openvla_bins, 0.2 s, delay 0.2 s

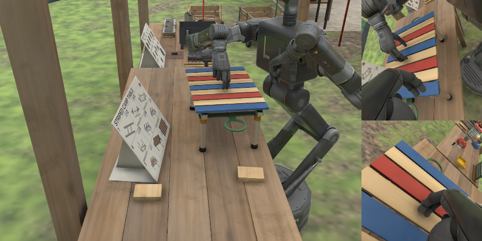R 192 -171 1623, 1 81 58, 9 58 -81, 59, tips 16 10 124, 24 85 126, 7 84 126, -10 40 66, -22 39 59. L 386 -142 1359, 6 90 43, 51 34 -79, 58, tips 15 -10 124, 24 -84 125, 6 -84 125, -10 -40 66, -22 -39 60. Base. Camera 1717, -1 -86 -51

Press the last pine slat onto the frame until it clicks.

128 107 116 128 128 128 155 128 128 128 128 128 128 128 128 128 128 128 128 128 128 128 129 128 128 128 128 128 156 128 128 128 128 128 128 128 128 128 128 128 128 128 128 128 128 128 128
